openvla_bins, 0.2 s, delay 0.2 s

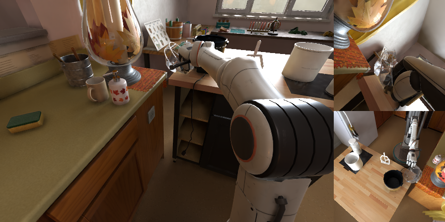R 99 -231 829, 7 35 94, -21 -91 35, 0, tips 20 54 176, 32 73 177, 8 74 177, -14 60 79, -31 60 72. Base. Head 0 38. Camera 1314, 0 -79 -62

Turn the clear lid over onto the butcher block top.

124 129 126 129 118 137 0 128 128 128 128 128 128 128 128 128 128 128 128 128 128 128 128 128 128 128 128
